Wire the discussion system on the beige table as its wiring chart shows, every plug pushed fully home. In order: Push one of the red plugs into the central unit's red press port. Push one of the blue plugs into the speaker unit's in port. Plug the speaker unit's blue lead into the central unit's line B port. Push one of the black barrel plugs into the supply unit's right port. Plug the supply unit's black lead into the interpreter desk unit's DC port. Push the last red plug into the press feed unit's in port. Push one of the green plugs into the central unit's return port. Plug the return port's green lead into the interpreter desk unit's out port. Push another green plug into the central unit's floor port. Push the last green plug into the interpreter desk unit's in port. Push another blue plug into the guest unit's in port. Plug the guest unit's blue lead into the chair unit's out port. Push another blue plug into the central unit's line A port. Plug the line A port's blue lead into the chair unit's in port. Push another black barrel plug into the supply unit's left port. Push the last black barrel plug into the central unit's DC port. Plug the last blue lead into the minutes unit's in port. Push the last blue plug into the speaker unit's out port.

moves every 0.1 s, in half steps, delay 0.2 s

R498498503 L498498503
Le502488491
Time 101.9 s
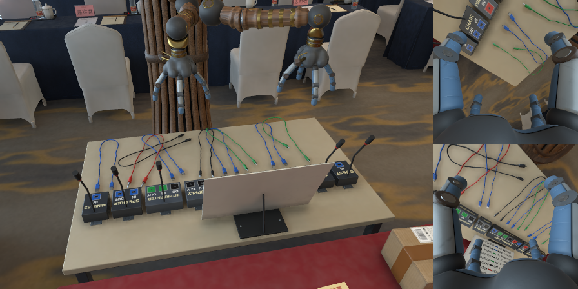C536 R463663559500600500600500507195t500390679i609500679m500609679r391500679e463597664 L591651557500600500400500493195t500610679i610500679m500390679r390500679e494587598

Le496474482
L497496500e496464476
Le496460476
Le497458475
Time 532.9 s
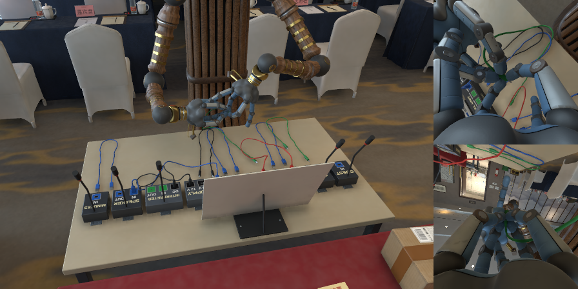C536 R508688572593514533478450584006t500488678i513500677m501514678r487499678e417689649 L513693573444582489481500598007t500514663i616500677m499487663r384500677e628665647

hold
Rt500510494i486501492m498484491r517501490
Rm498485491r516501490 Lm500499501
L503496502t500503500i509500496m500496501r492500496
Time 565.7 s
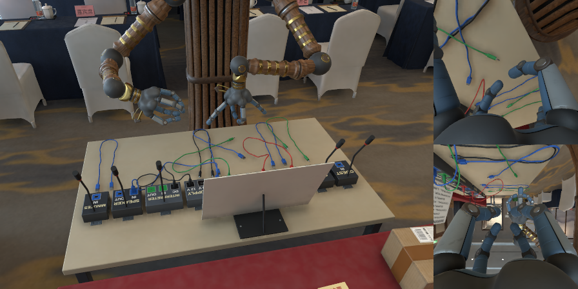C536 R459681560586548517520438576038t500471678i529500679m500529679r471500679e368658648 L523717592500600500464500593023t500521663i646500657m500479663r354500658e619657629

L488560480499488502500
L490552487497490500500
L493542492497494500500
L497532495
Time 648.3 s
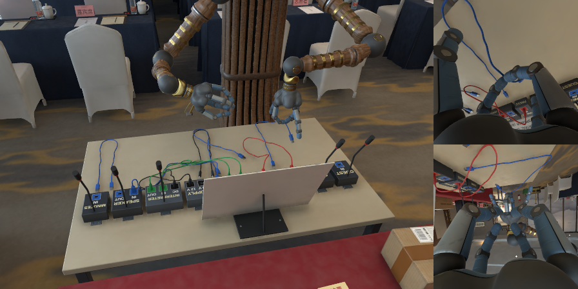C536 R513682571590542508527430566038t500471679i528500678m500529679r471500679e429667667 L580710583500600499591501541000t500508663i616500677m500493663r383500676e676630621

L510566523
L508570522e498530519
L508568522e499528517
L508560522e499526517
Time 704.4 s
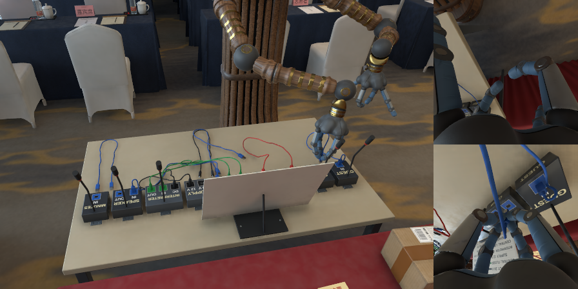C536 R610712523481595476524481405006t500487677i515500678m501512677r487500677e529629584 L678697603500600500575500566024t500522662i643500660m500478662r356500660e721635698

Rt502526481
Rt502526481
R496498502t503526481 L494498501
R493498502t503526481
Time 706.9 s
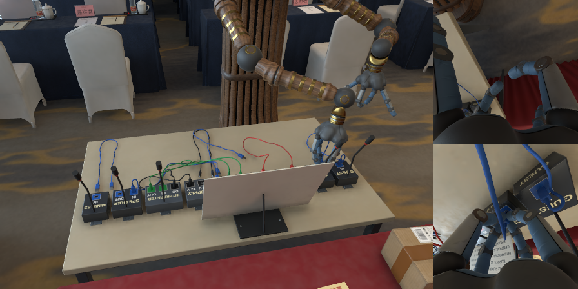C536 R610719521481595477525482405005t500487677i515500678m500512677r486500677e533631586 L678697603500600500575500566024t500522662i643500660m500478662r356500660e721635698

R496530499t500525482i461500469m500463471r538500470
R496526499
hold
hold
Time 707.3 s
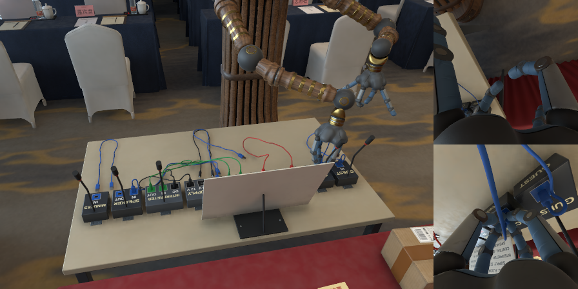C536 R610721522480595477525482405005t500487677i515500678m500512677r486500677e534632587 L678697604500600500575500566024t500522662i643500660m500478662r356500660e721635698

hold
R494526498
R494528498
hold
R496528499
hold
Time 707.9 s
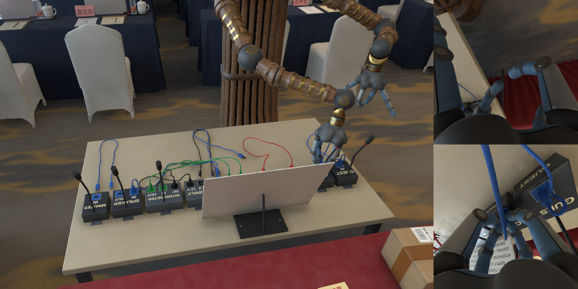C536 R610721522480595476525482405005t500487677i515500677m500512677r486500677e535632587 L678697604500600500575500566024t500522662i643500660m500478662r356500660e721635698

hold
R494516498
R494506498t500519487i469500479m500471479r530500479
R494504498t500507496i489500494m500489494r511500494
R496504499t500500499i500501500m500501500r500501500
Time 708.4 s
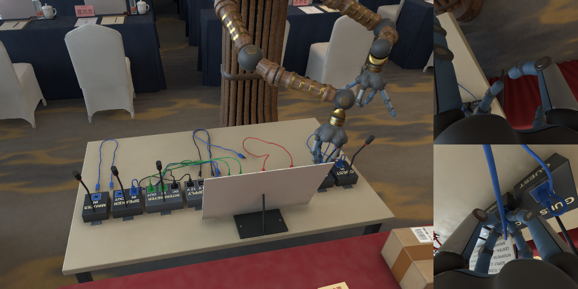C536 R610721521480595477525482405005t500487677i515500678m500512677r486499677e534632587 L678697603500600500575500566024t500522662i643500660m500478662r356500660e721635698

Rt500500499i501501500r499501500
Rt500499499i501501499m500502499r499501499
Rt500499500i501500499m500502500r498500499
Rt500497500i503500499m500504500r497500499
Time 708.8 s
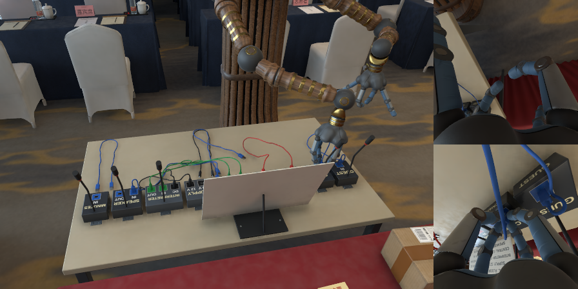C536 R610721521481595477525482405010t500484677i517500678m500514677r484499678e534632587 L678697603500600500575500566024t500522662i643500660m500478662r356500660e721635698

Ri503500500r497500500
Ri503500500m500502500
Rt500499500
R498494503t500495501i506500501m500504501r496500501
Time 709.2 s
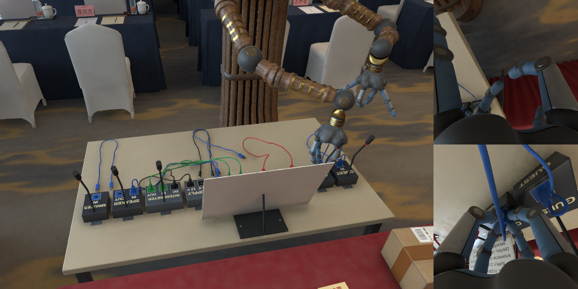C536 R610721521481595477525482405016t500482677i519500677m500517677r481499677e534632587 L678697603500600500575500566024t500522662i643500660m500478662r356500660e721635698

R499474504t500488501i511500501m500510501r492500501
R501452508t500491501i508500501m500510501r492501501
R508440516i504500501m500507501e500472487
R513434526t500500501
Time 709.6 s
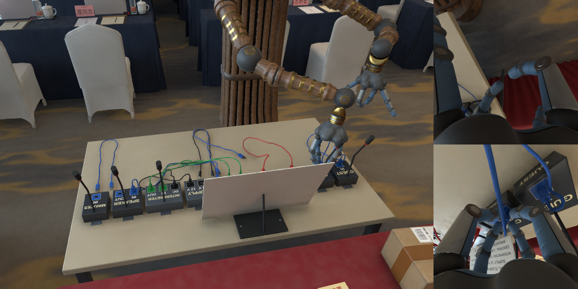C536 R610718521481595476525481405030t500473678i526500678m500523678r476499678e533631586 L678697603500600500575500566024t500522662i643500660m500478662r356500660e721635698

R520426533m500502501
R523430539r499500500
R515456527
hold
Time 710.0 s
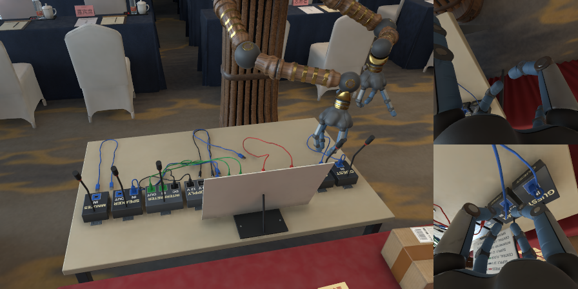C536 R614703527481595476525481405037t500472679i529500679m500528679r472500679e531626583 L678697603500600500575500566024t500522662i643500660m500478662r356500660e721635698

R499500502
hold
R495496506501498498500
R481488524505486494500
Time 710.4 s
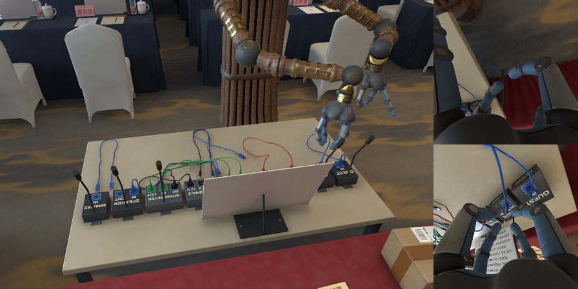C536 R616700529481595477525482405037t500472679i529500679m500529679r472500679e531625583 L678697603500600500575500566024t500522662i643500660m500478662r356500660e721635698

R467478542509474489500e422512486
R458474551507468488500e407512488
R459474552506468487500e410514495
R462476551508468486500
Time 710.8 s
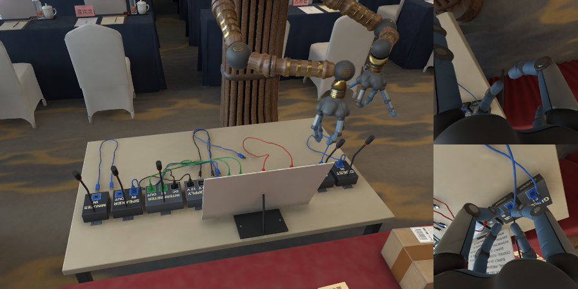C536 R610696537491597478539483410037t500472679i529500679m500529679r472500679e516627581 L678697603500600500575500566024t500522662i643500660m500478662r356500660e721635698

R462478551507466488500
R460480545506466487500
R456482539504466485500
R454486532501466486500e416514516
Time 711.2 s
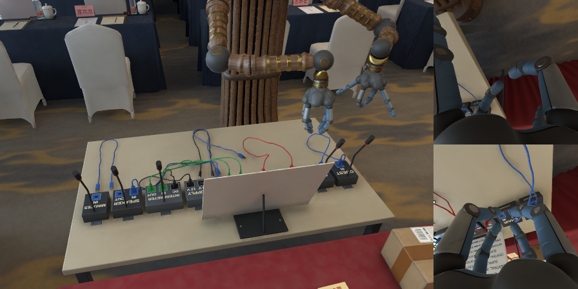C536 R604692547505598480557481420037t500472679i529500679m500529679r471500679e501630581 L678697603500600500575500566024t500522662i643500660m500478662r356500660e721635698

R452490526501468486500e418512520
R451492520501468486500e419514525
R452494518500466484500e418516530
R452496518497466485500e420516534
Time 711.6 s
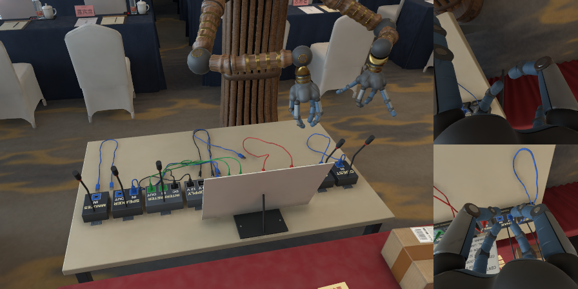C536 R593689554522596484574473439037t500472679i529500679m500529679r471500679e477635587 L678697603500600500575500566024t500522662i643500660m500478662r356500660e721635698

R451494517495468483500e421516539
R451494517495470483500
R451496517495470483500
R451496517492468484500
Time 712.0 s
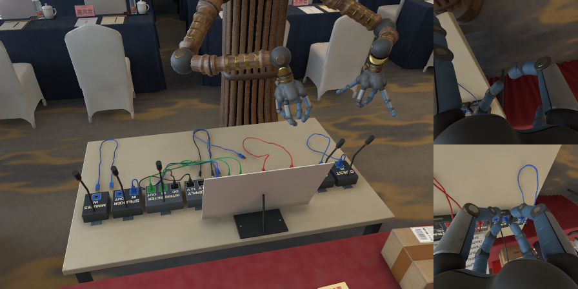C536 R584687558537592488583461460037t500472679i529500679m500529679r471500679e458638596 L678697603500600500575500566024t500522662i643500660m500478662r356500660e721635698

R451494520491468483500 L491498498
R451494517491470483500 L456498488500504500500
R451496517491472483500 L417500476500506500500
R451496517489472481500e441510558 L400500469501508498500
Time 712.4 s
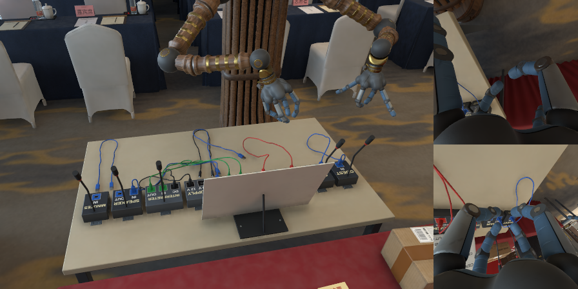C536 R574686562551586492584448484037t500472679i529500679m500529679r471500679e443642608 L674697602499600500576501565024t500522662i643500660m500478662r356500660e720636695

R451496517486472482500 L398500468501510498500
R451496517486472482500 L401500468500508500500
R452494518486472482500 L401500470499508502500e466510417
R452494518484474482500 L401500470499508502500
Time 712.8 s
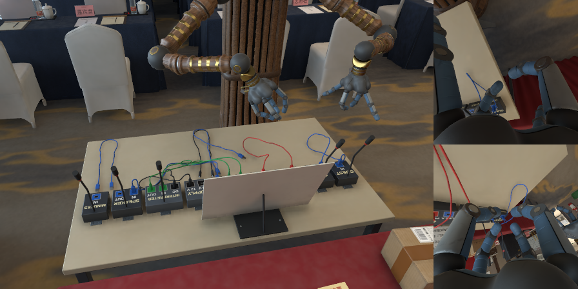C536 R564685565564577496577436507037t500472679i529500679m500529679r471500679e430645622 L652697595500600501580499560024t500522662i643500660m500478662r356500660e714639677

R454496520483474479500 L403500472497508500500e460502415
R455496518483474479500 L401500470500510500500e468474406
R454494517482476481500 L402500469500510500500e463470405
R454496517481478480500 L404500467499508502500e449490416
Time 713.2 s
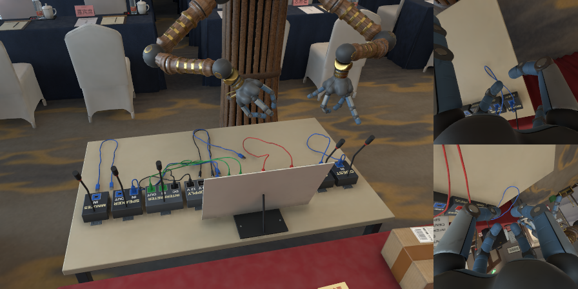C536 R554684569575566500563428531037t500472679i529500679m500529679r471500679e423649638 L630698588501600501584499555024t500522662i643500660m500478662r356500660e706638657

R455498518481478480500 L404500470499508502500e440504424
R455496518481478480500 L403500472499508502500e436504426
R455496518479478478500 L411500473499508502500
R455496518478480480500 L447500483
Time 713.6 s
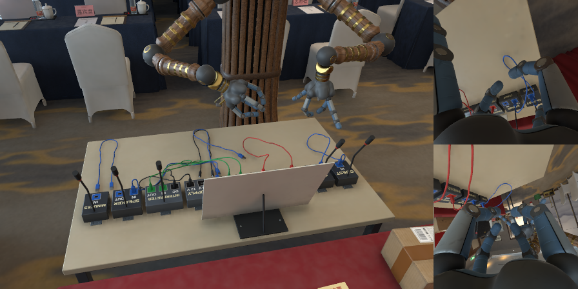C536 R544683573584554504544426551037t500472679i529500679m500529679r471500679e421655652 L608698581501600501587499550024t500522662i643500660m500478662r356500660e693636639

R461494517479484481500
R479496514487490487500 L503498502
hold
hold
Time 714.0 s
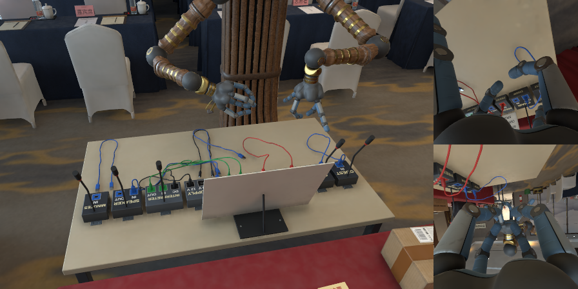C536 R536682576590543507528430565037t500472679i529500679m500529679r471500679e422660662 L601698578501600501588499548024t500522662i643500660m500478662r356500660e688636634

R500500500
hold
hold
L505498504
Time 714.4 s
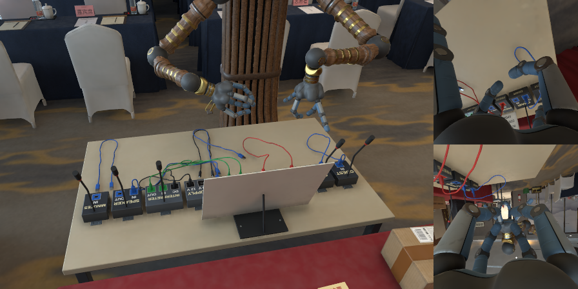C536 R535682576590542508527430566037t500472679i529500679m500529679r471500679e423661663 L601698578500600500588500548024t500522662i643500660m500478662r356500660e688637634

R505498504
hold
hold
hold
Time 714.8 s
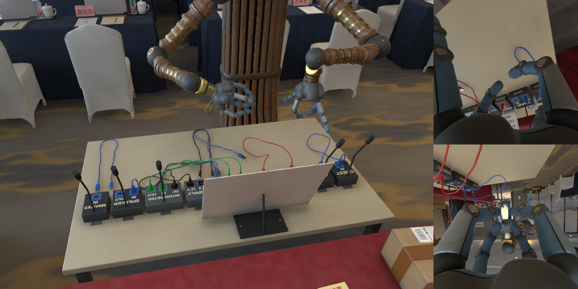C536 R536682576590542508527430566037t500472679i529500679m500529679r471500679e423661663 L601698578500600500588500548024t500522662i643500660m500478662r356500660e688637634

B500498500
B500491500
B500481500
B500471500
B500462500
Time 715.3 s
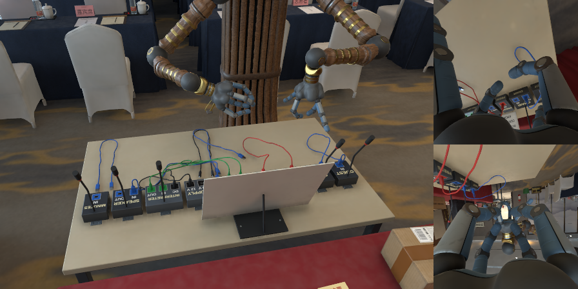C536 R534682576590543508528430566037t500472679i529500679m500529679r471500679e419661662 L599698578500600500588500548024t500522662i643500660m500478662r356500660e685637634

B500455499
B500449499
B500445499
B500442500
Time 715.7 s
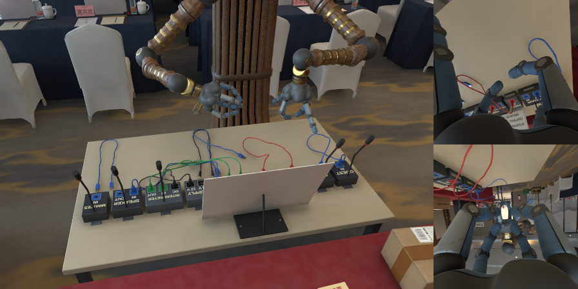C536 R516682572590543508528430566037t500472679i529500679m500529679r471500679e400661658 L581698574500600500588500548024t500522662i643500660m500478662r356500660e665637630

B500441500
B500442499
B500445499
B500448499
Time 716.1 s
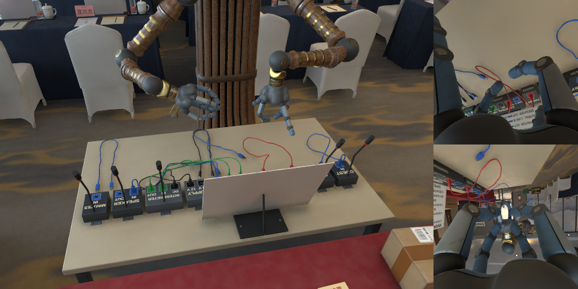C536 R493682568590542508527430566037t500472679i529500679m500529679r471500679e381661654 L559698570500600500588500548024t500522662i643500660m500478662r356500660e646637626

B500453499
B500461500
B500470500
B500478500
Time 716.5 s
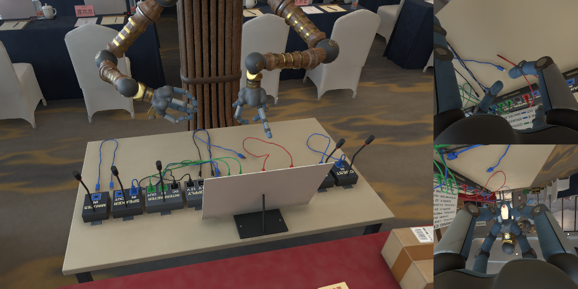C536 R468682563590542507528430565037t500472679i529500679m500529679r471500679e354661649 L533698565500600500588500547024t500522662i643500660m500478662r356500660e619637620

B500488500
hold
hold
L511516476 B500500500
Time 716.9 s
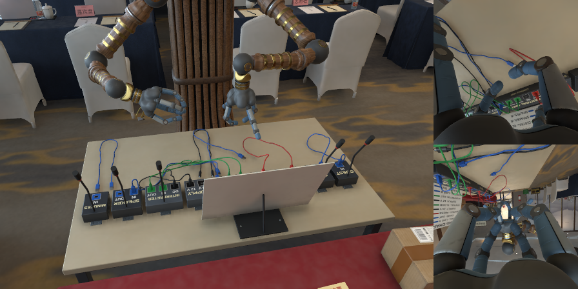C536 R460682561590542507527430566037t500472679i529500679m500529679r471500679e348661648 L525698563500600500588499547024t500522662i643500660m500478662r356500660e614637619

L514532450
L512542446
L512546453
L512552466497500500500
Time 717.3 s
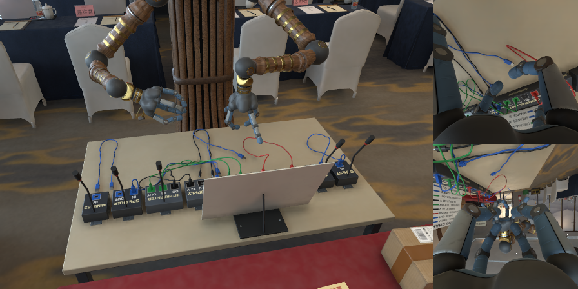C536 R460682561590542507528430566037t500472679i529500679m500529679r471500679e348661648 L528703556500600501588500547024t500522662i643500660m500478662r356500660e611637617

L511552476e488512499
L506532489
hold
L500500503
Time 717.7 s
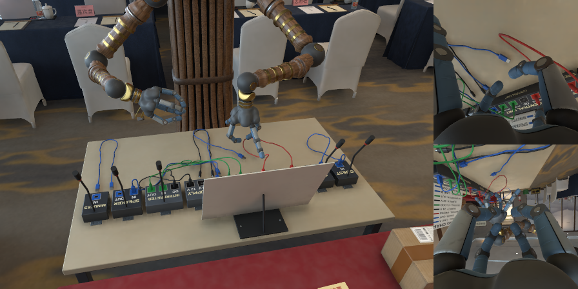C536 R460682561590542507528430566037t500472679i529500679m500529679r471500679e348661648 L530714548500600501588500547024t500522662i643500660m500478662r356500660e608640617

hold
hold
L502498501
hold
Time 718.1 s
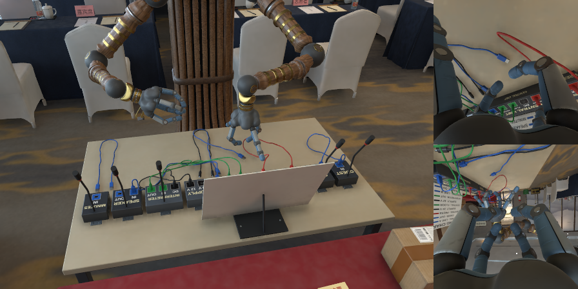C536 R460682561590542507528430566037t500472679i529500679m500529679r471500679e348661648 L530715548500600500588500547024t500522662i643500660m500478662r356500660e609640617

L500498500
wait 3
L472502526500484500500i503500497r498500498
L443508549500470500500t500497498i502500498m500504497r499500499
L437516554500466500500t500498500i503500497m500501500r497500498
